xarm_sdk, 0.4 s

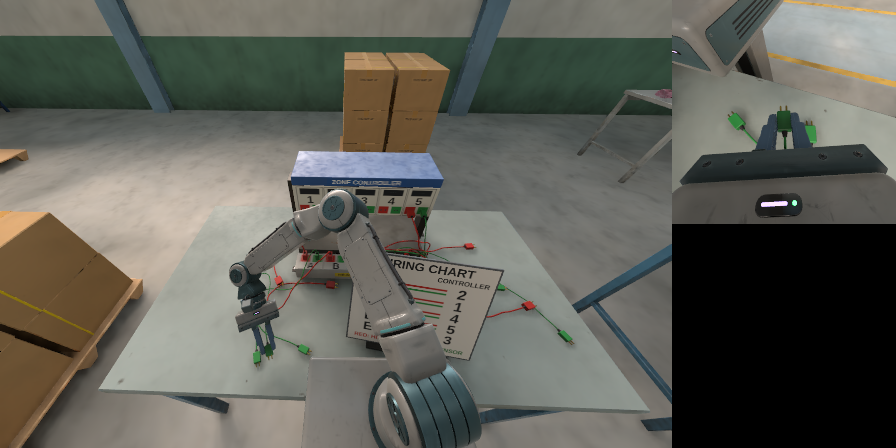R 212 351 60, -70 -31 -64, -42 91 1, 19. Base. Camera 5 151 766, 71 1 -70, 1 -100 0
arm.set_servo_cartesian([212.2, 350.8, 60.2, 179.3, -50.0, -154.9])
arm.set_gripper_position(146)
base.move(0.0, 0.0, 0.0)

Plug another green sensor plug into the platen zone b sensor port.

arm.set_servo_cartesian([259.1, 370.3, 70.9, 175.1, -29.9, -158.4])
arm.set_gripper_position(0)
